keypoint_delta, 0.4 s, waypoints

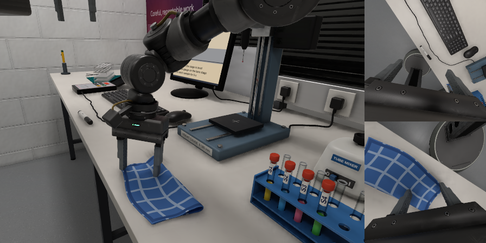R -89 277 437, -6 100 -7, -97 -4 24, 70. L -355 -51 825, 0 100 0, 98 0 -22, 110. Camera 295, 1 35 94, 100 -2 0

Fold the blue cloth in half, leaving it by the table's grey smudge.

R542428478494504528490495498 L500500500
